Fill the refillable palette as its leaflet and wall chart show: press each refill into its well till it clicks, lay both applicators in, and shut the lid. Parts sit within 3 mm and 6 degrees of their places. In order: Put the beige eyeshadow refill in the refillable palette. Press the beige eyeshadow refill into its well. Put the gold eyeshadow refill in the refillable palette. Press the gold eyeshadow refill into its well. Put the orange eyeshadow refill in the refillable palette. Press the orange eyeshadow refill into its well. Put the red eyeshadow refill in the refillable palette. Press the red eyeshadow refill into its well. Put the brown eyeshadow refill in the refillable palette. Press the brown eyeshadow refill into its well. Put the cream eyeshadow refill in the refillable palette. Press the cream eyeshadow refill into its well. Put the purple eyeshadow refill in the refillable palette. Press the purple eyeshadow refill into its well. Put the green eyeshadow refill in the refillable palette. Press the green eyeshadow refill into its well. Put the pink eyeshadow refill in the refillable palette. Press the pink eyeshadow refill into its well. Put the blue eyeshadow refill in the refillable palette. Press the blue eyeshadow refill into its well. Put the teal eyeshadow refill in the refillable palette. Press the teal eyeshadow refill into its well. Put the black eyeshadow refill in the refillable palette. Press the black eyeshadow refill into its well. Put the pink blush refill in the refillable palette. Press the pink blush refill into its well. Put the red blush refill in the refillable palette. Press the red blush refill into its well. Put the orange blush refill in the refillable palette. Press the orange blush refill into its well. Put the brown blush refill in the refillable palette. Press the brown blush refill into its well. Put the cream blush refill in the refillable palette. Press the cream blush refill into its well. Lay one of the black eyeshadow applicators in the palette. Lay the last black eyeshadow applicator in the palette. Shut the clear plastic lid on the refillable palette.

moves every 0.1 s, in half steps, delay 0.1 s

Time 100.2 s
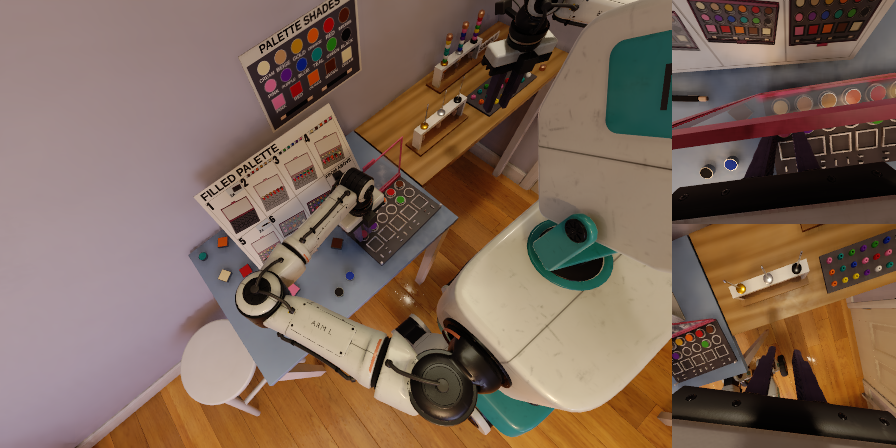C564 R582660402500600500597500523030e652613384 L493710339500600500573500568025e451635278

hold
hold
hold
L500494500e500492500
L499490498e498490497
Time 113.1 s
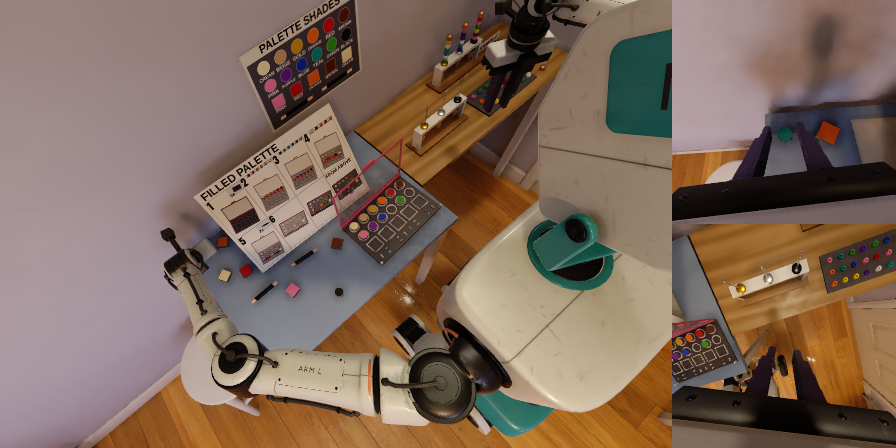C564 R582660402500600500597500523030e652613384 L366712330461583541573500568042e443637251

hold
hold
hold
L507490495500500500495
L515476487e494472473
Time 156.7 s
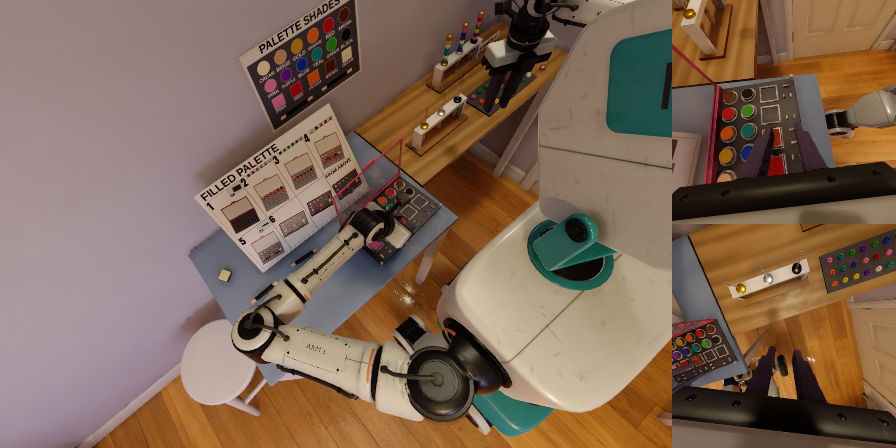C564 R582660402500600500597500523030e652613384 L524707346541583538568500427036e447644264

L437464485488478511500
L405474478481466515500
L386486471475458517500
L377492472472456516500e491464472
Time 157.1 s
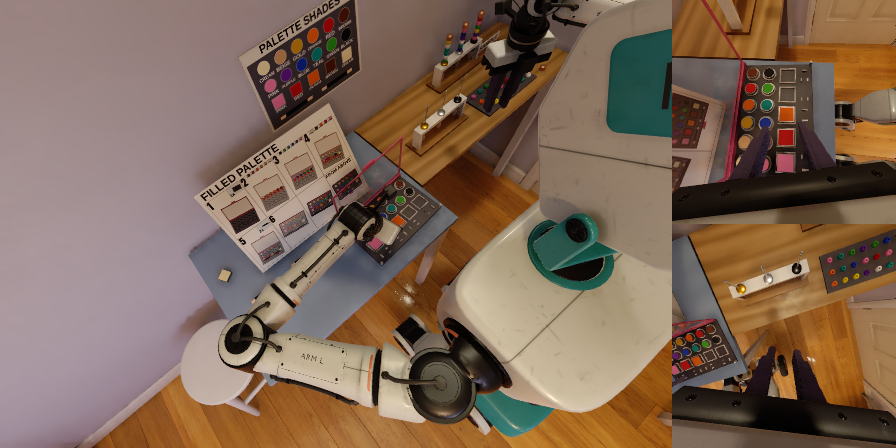C564 R582660402500600500597500523030e652613384 L508701341526590536582500442050e445638259

L377498472472454516500e494464480
L381504475473456514500
L390508478472462509500
L418516486479472505500
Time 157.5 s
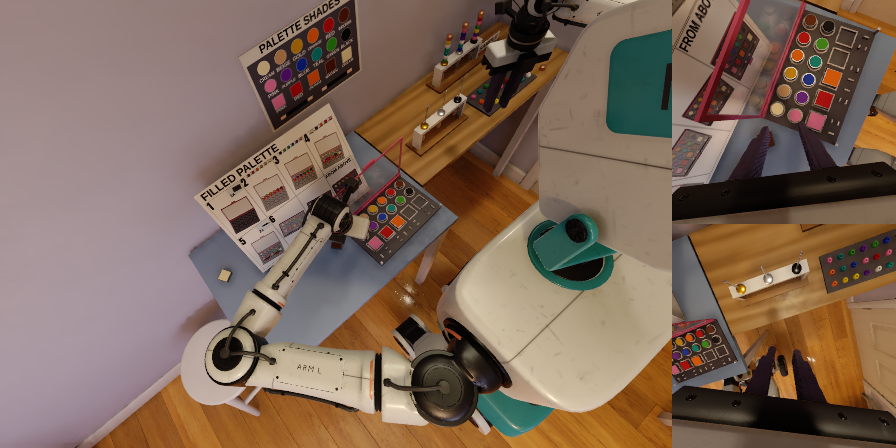C564 R582660402500600500597500523030e652613384 L482700336507597522596500472050e443631254

L449522493486482505500
L476516497493490505500
hold
hold
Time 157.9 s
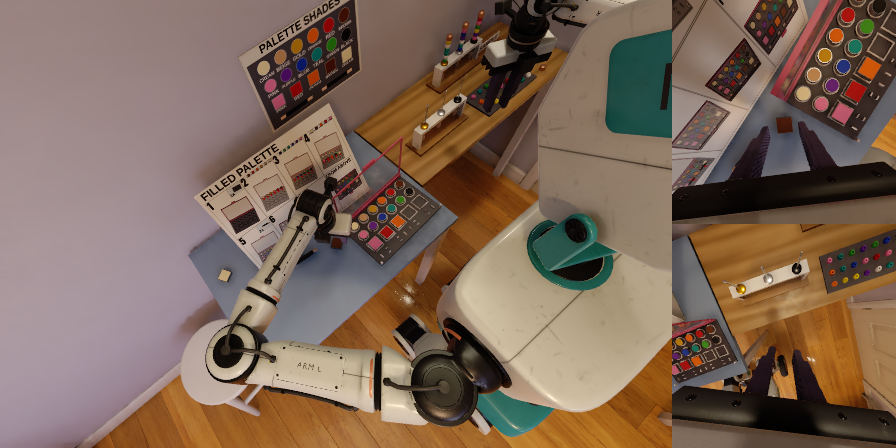C564 R582660402500600500597500523030e652613384 L473704334502599514599500484050e444631255

hold
L502518503500506500500
L505534507500508500500
L503538505500506500500
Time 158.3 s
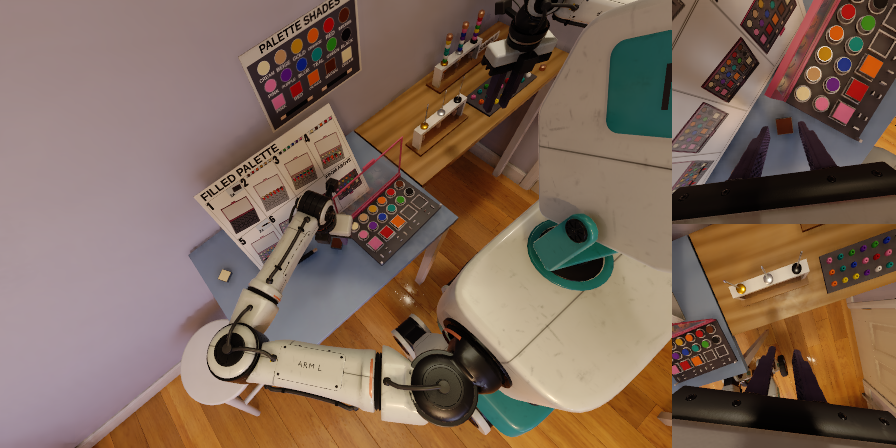C564 R582660402500600500597500523030e652613384 L473706334503599514598500481050e444632255

L502530503
L501520504
L499512503
L500506500
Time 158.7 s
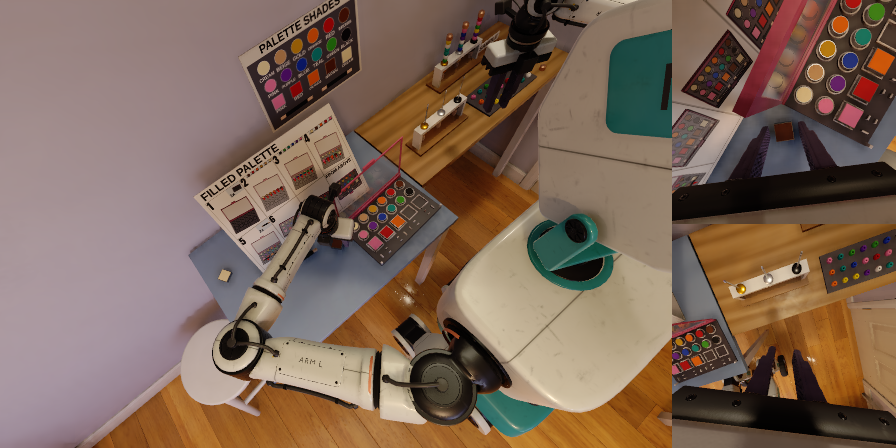C564 R582660402500600500597500523030e652613384 L473712335503599514598500480050e444635257

hold
hold
L500500500500500500477
hold
hold
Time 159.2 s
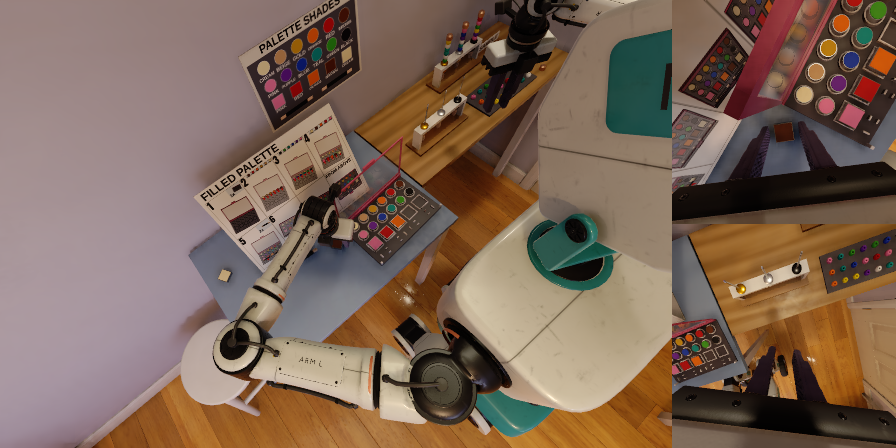C564 R582660402500600500597500523030e652613384 L473713335503599514598500480049e444635257

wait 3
L500500500500500500494
hold
hold
L501486497
L503470498500498500500
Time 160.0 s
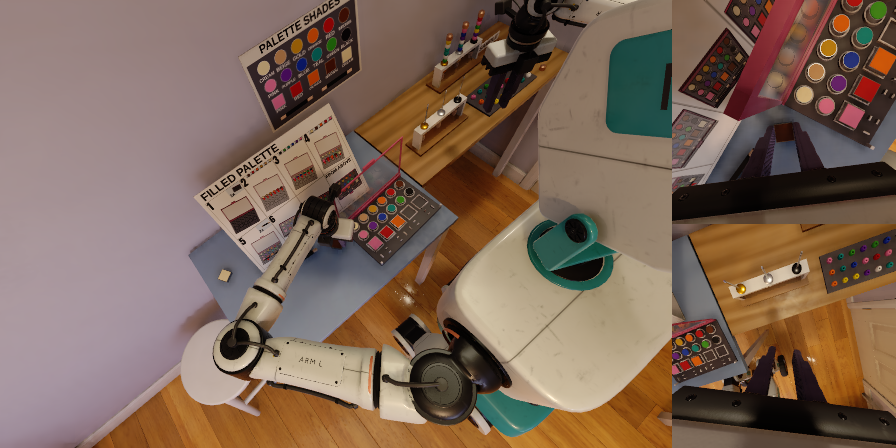C564 R582660402500600500597500523030e652613384 L473712335503599514598500480031e444635257

L524464500504486499500e498482497
L552466506509472499500e500486507
L578474522507460500500e509490549
Re500502500 L595484537502452499500
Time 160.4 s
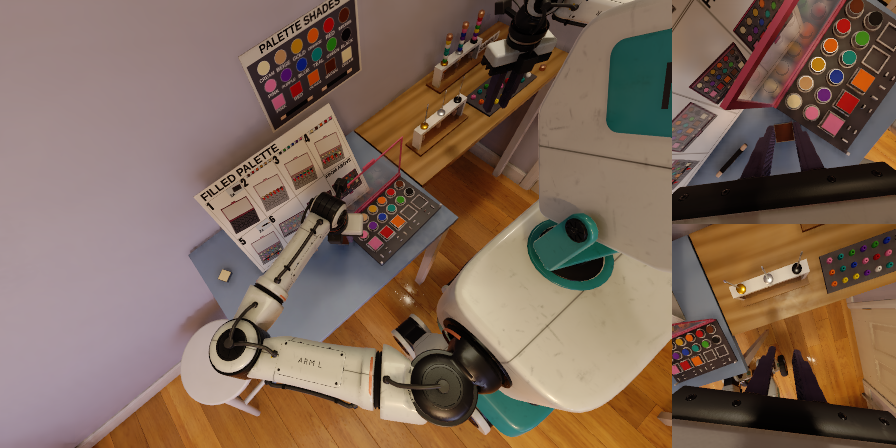C564 R582660402500600500597500523030e652613384 L481705336501598518600500495031e444632257

L603490544499448498500
L602492547499448498500
L602498547496448498500
L600498548496448498500
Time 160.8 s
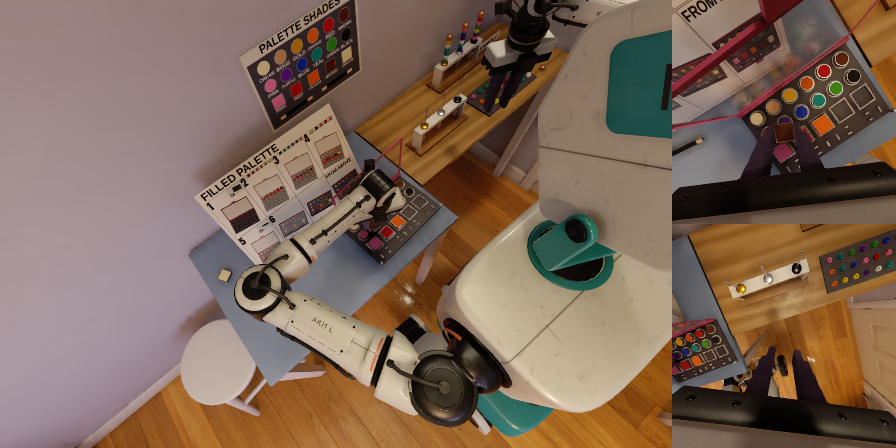C564 R582660402500600500597500523030e652613384 L503703346494599516595501533031e451631280

L596502546498450497500
L587508542499456496500
L565516531501468497500
L540520519500480500500
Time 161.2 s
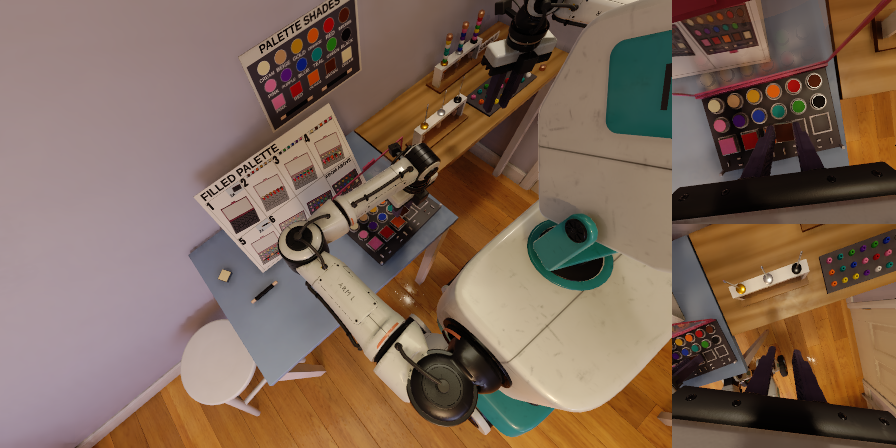C564 R582660402500600500597500523030e652613384 L523704356491599510577500563031e468634301

L517514508500490500500
hold
L500500500502500499500
hold
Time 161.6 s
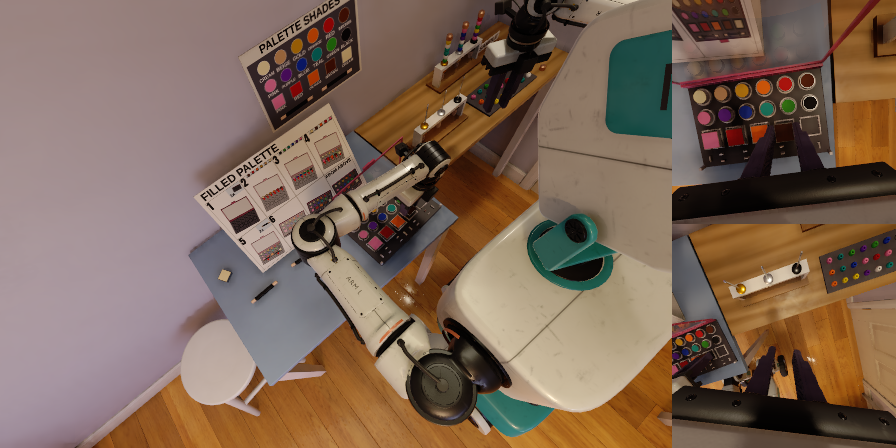C564 R582660402500600500597500523030e652613384 L527706357490599510573500568031e473636305

L498498501
L496492505
L492488510
L491498511
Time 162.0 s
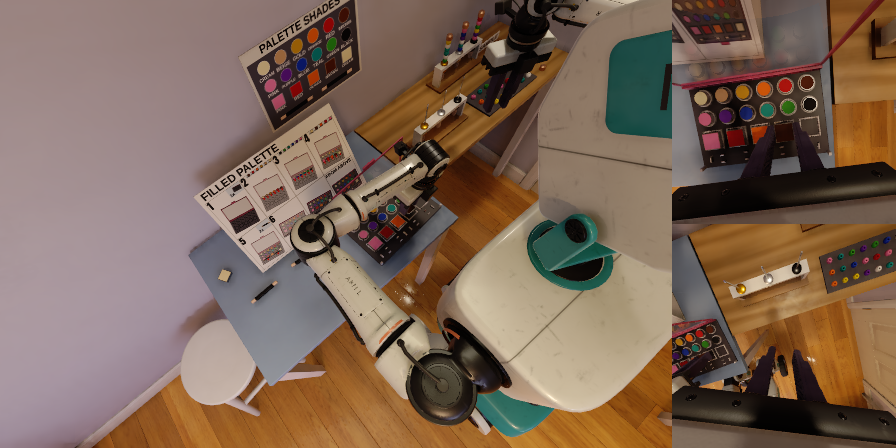C564 R582660402500600500597500523030e652613384 L526705358490599510573500568031e473635305

L490510510
L495510506
hold
hold
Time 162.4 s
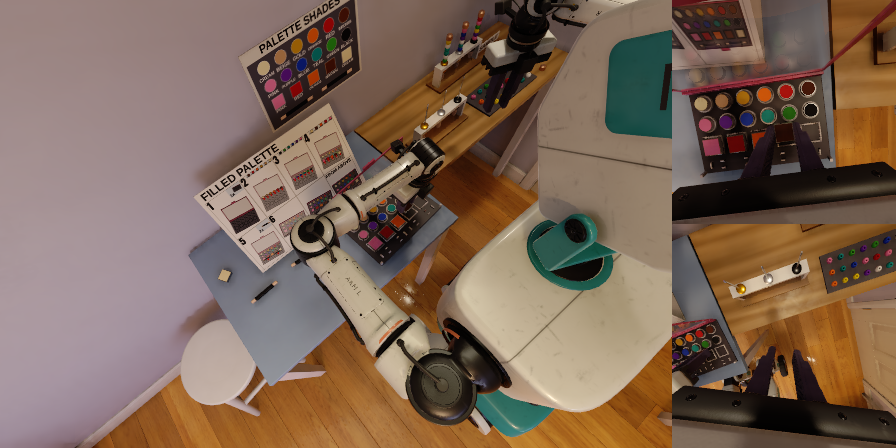C564 R582660402500600500597500523030e652613384 L524706360490599510573500568031e473636305

L500500500
hold
L504492495
L508488490
L509496489
L509510492
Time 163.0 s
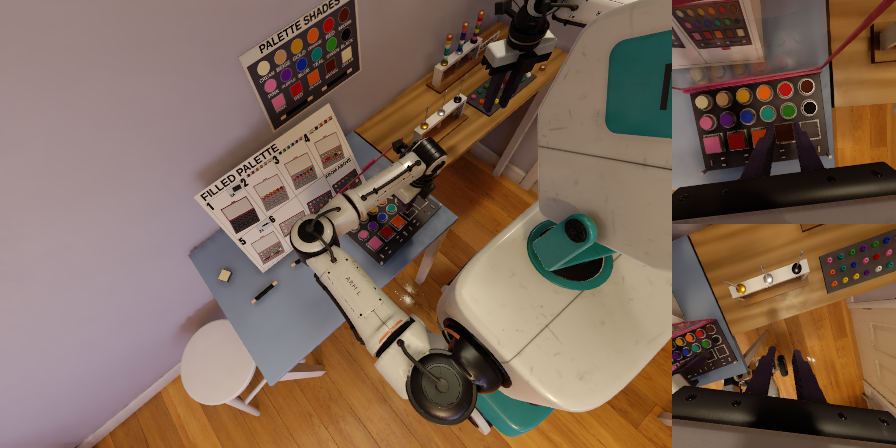C564 R582660402500600500597500523030e652613384 L525705359490599511573500568031e473635305

L505510494e505498504
L503504498
hold
hold
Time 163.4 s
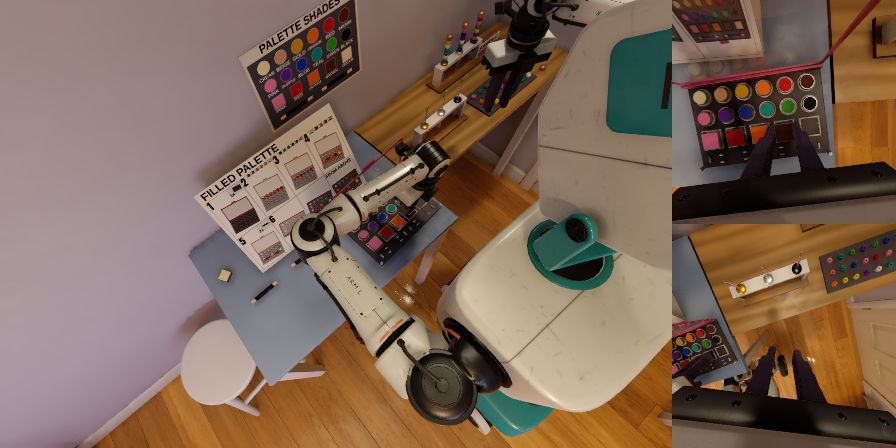C564 R582660402500600500597500523030e652613384 L527706357490599510573500568031e473635305

L496492505
L491486508
L488496511
L490510510
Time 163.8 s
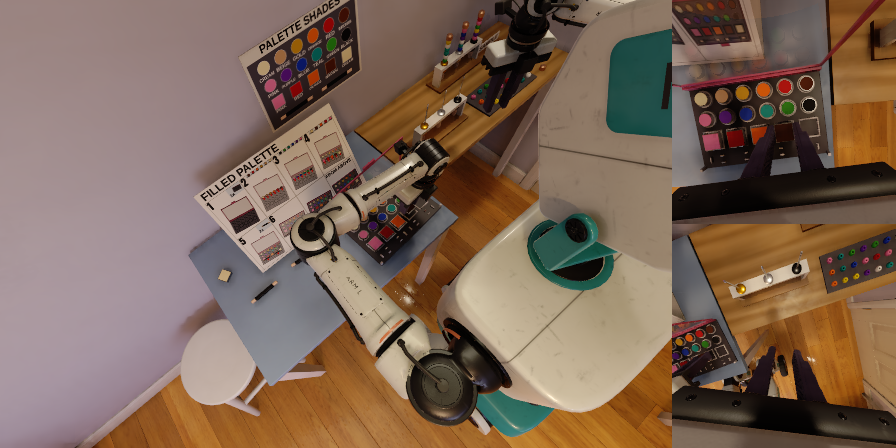C564 R582660402500600500597500523030e652613384 L526705358490599510573500568031e473634305

L495512506
hold
L500500500
hold
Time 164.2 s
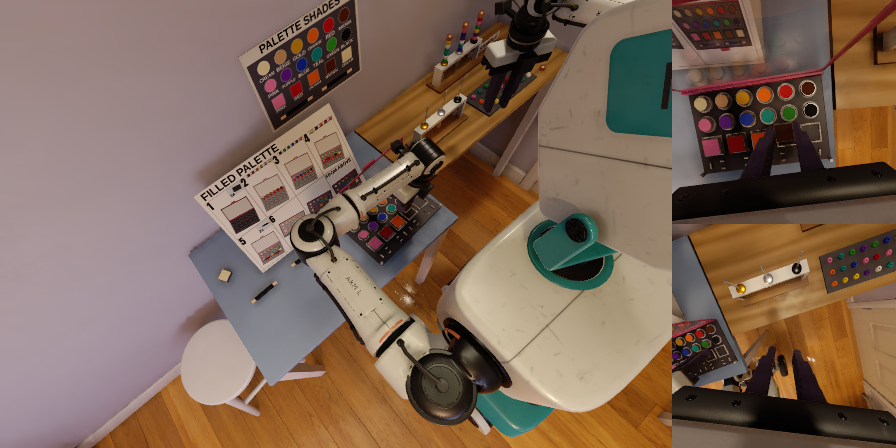C564 R582660402500600500597500523030e652613384 L525707360490599510573500568031e473635305

L498500501
L492506510
L487514516
L491514511
L496512505
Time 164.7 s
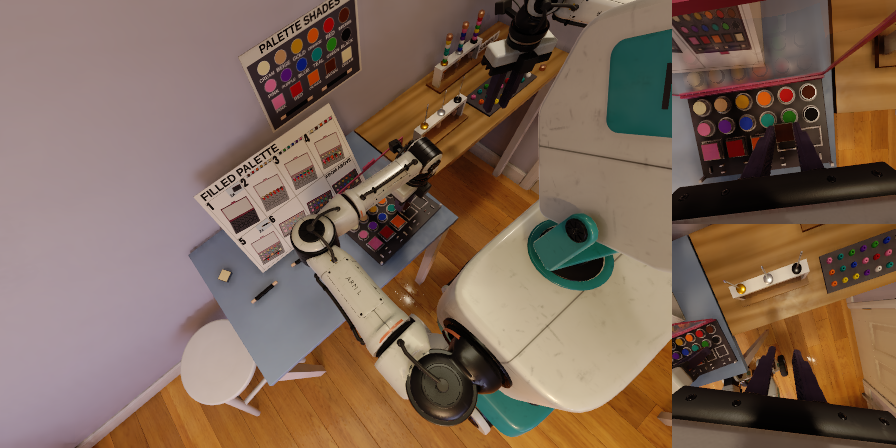C564 R582660402500600500597500523030e652613384 L523708361491599510573500568031e473636305

hold
L497512502500498500515
L497512502500498500505
hold
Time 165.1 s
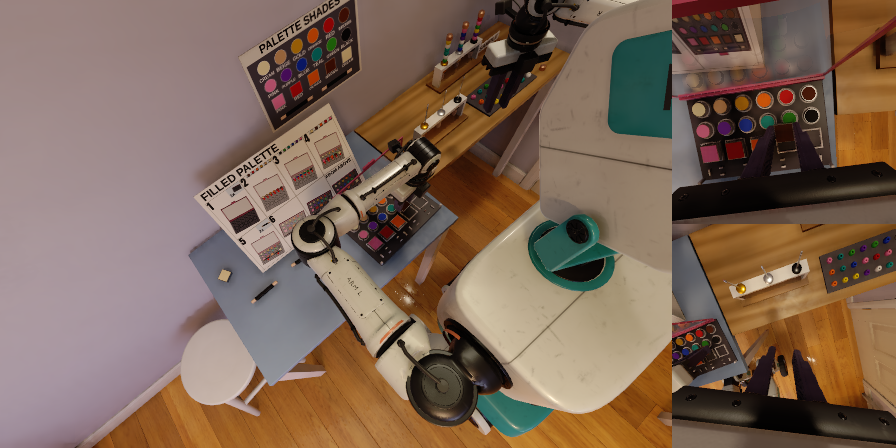C564 R582660402500600500597500523030e652613384 L523708362491599510573500569031e473636305

hold
hold
hold
L501498502
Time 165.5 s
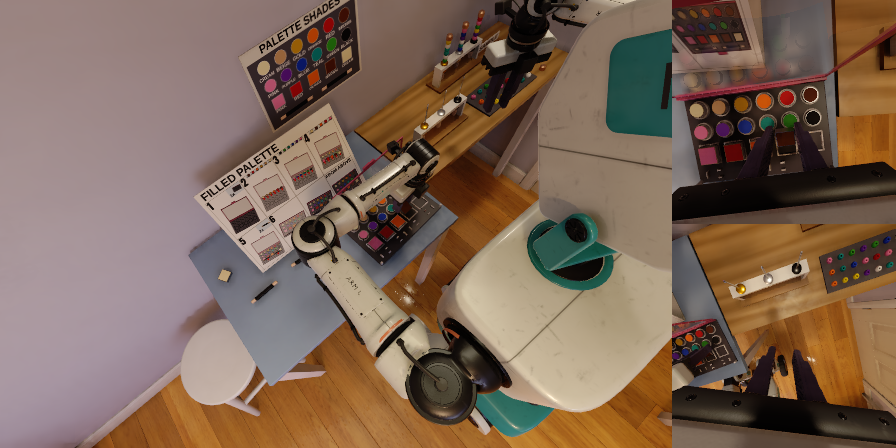C564 R582660402500600500597500523030e652613384 L523710362490599510573500569036e473637305

L500494500
L503490501
L516492509
L528496517
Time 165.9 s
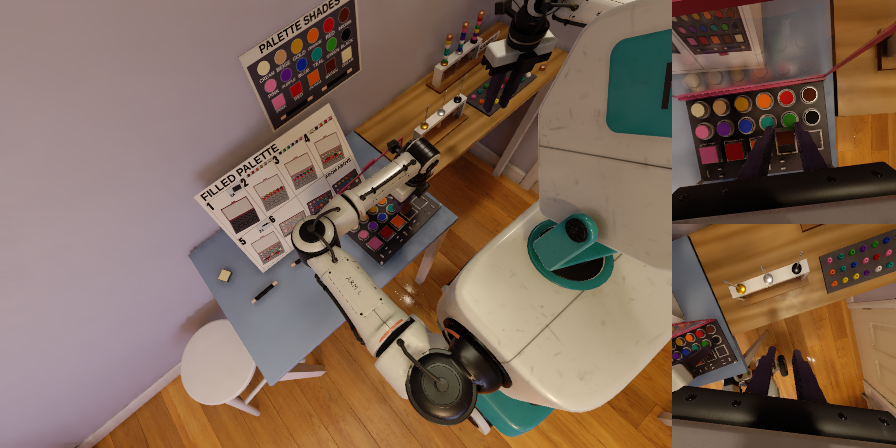C564 R582660402500600500597500523030e652613384 L523708362490599510573500569036e474636306

L527502515
L525510512
L516516506
L509516503
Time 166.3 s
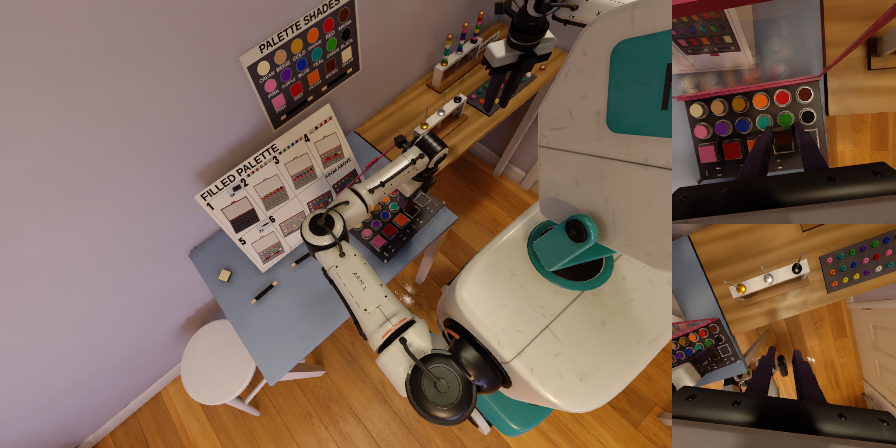C564 R582660402500600500597500523030e652613384 L527708364489599509572501569037e478637309

hold
hold
hold
L503500505
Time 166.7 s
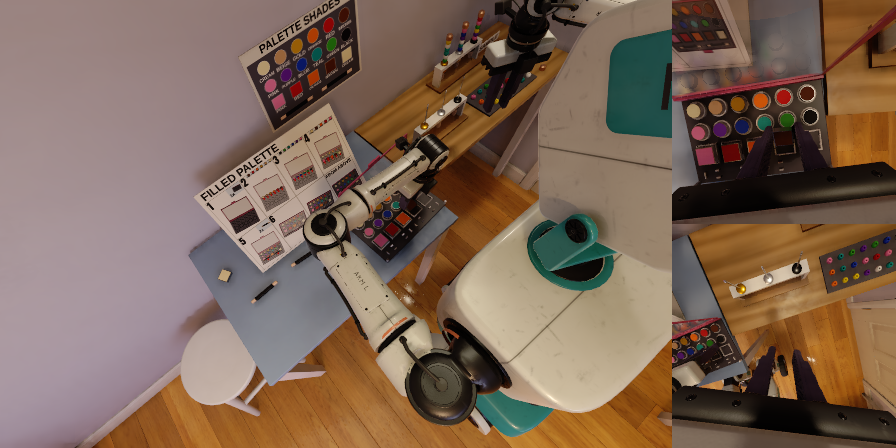C564 R582660402500600500597500523030e652613384 L527710365490599509573501569037e478638309

L502500506
L499500503
L502500499
L505500497
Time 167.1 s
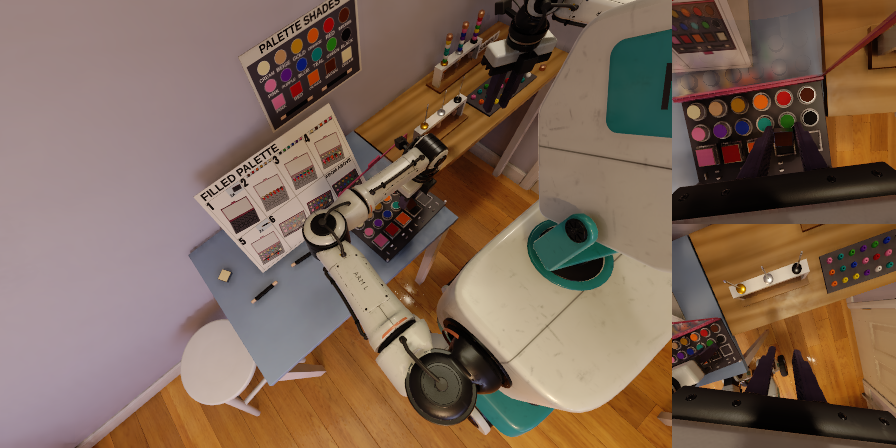C564 R582660402500600500597500523030e652613384 L527710365490599510573501569037e478638309

L507500495
L507500500
L508502504
L506502505
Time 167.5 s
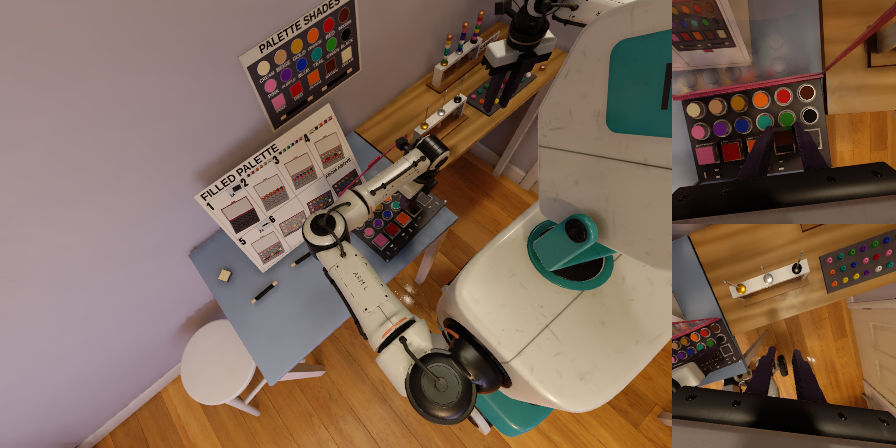C564 R582660402500600500597500523030e652613384 L528710364490599510573501569037e478638309

L503500508
L500500507
L499502503
L502504499
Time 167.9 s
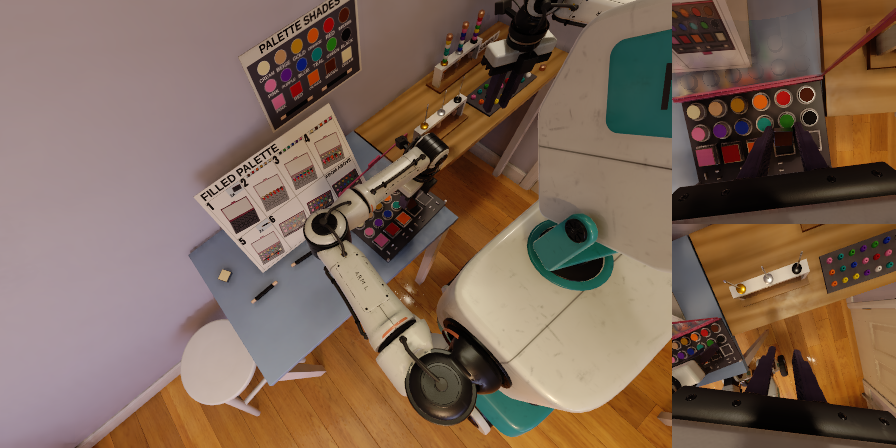C564 R582660402500600500597500523030e652613384 L527710365490599510573501569037e479638309

L505506497
hold
hold
hold
L503496501
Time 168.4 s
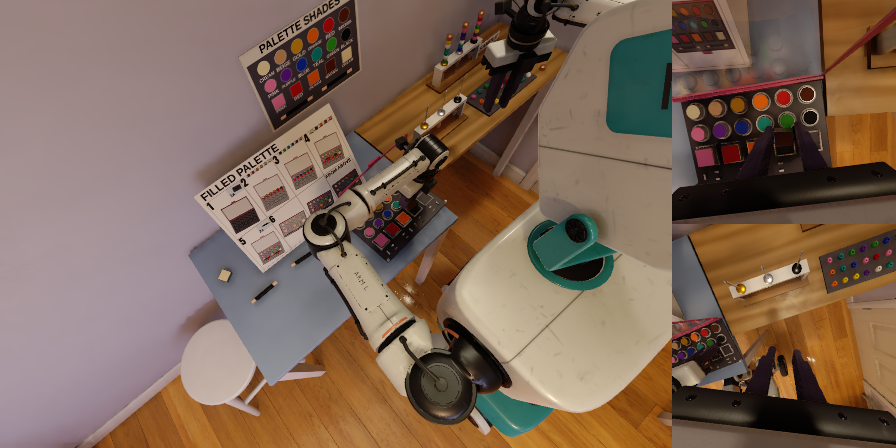C564 R582660402500600500597500523030e652613384 L527710365490599510573501569037e478638309

L503490498502502499500e498488501
L505486494509506506500
L508488490517510515500
L508492487521512517500
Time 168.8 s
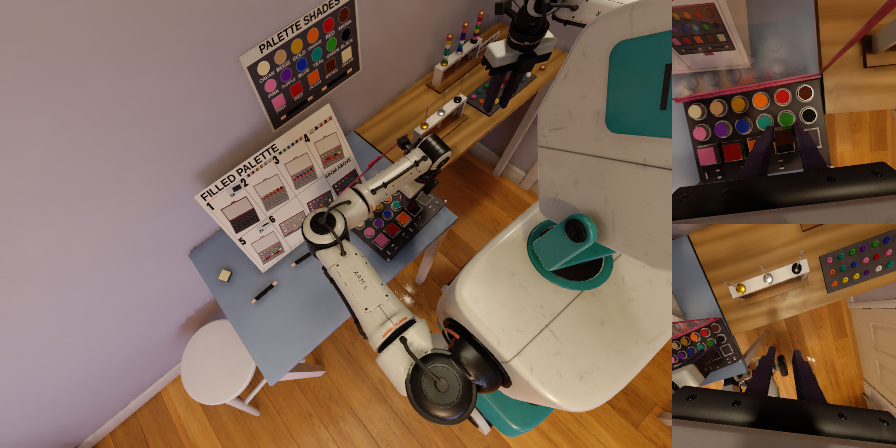C564 R582660402500600500597500523030e652613384 L528708364488598513574500567036e478636309

L507494488520512515500
L503496491515508511500
L503500493510504508500
L502500496505502504500
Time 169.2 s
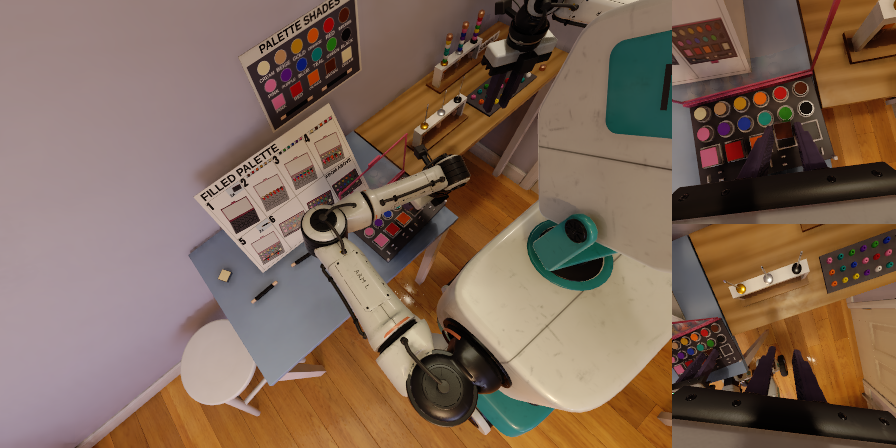C564 R582660402500600500597500523030e652613384 L530707362479594528579500561036e478633309

L500500500
hold
hold
L501504497496494498500
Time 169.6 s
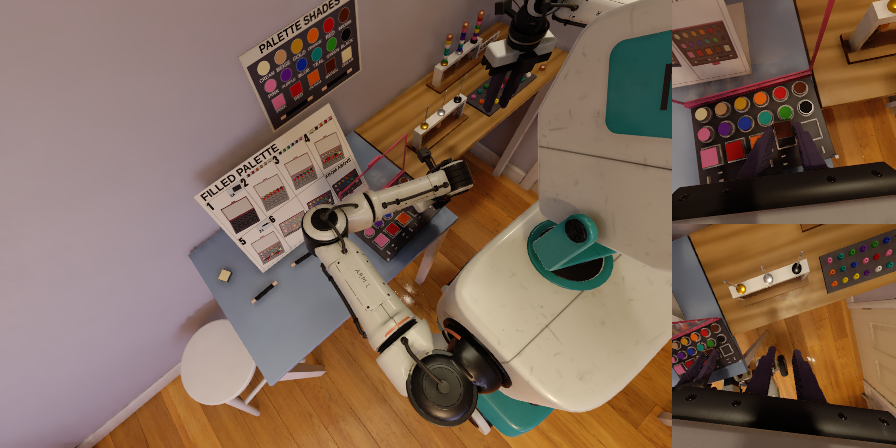C564 R582660402500600500597500523030e652613384 L530707362477592531580500560036e478633309

L499508498492488496500
L498510501495490496500
L498510501
L498510501
